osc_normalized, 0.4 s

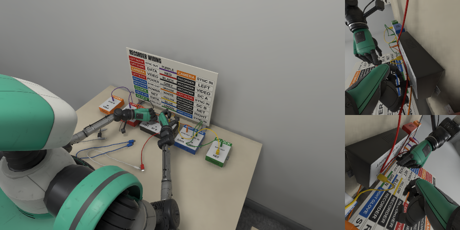R 645 -25 146, 99 -14 -7, 14 99 0, 15, tips 17 26 106, 17 69 108, 6 44 74, -10 40 66, -21 39 59. L 654 121 72, 91 -4 -41, 0 100 -9, 7, tips 17 -31 107, 21 -61 109, 6 -45 62, -10 -43 56, -22 -41 50. Base. Camera -37 -414 917, 61 36 -70, 49 -87 -1

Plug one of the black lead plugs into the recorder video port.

[0.000, 0.000, 0.000, 0.000, 0.000, 0.000, 0.68, 0.000, 0.000, 0.000, 0.000, 0.000, 0.000, 0.000, 0.000, 0.000, 0.000, 0.000, 0.000, 0.000, 0.000, 0.000, 0.000, 0.000, 0.000, 0.000, 0.000, 0.000, 1.00, 0.000, 0.000, 0.000, 0.000, 0.000, 0.000, 0.000, 0.000, 0.000, 0.000, 0.000, 0.000, 0.000, 0.000, 0.000, 0.000, 0.000, 0.000]
